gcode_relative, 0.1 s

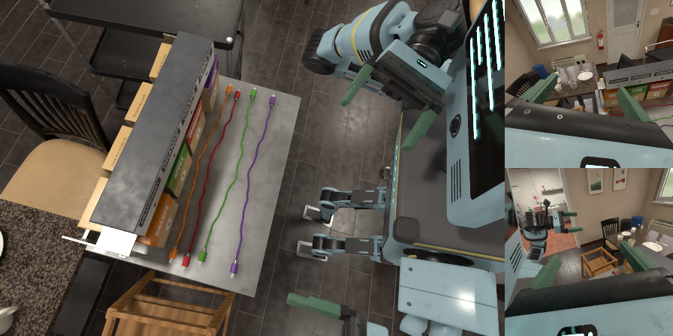R 322 28 1360, 36 92 -15, 93 -35 11, 110. L 393 375 1318, 98 -3 -18, -10 -91 -40, 110. Base. Camera 498 291 1717, 0 -34 -94, -97 -24 9

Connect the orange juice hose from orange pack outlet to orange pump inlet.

T1 G91 G1 X1.1 Y-1.9 Z-2.1 A0.0 B0.0 C0.0 S70.0
T2 G91 G1 X0.5 Y-0.7 Z-1.8 A-0.1 B0.0 C-0.6 S70.0
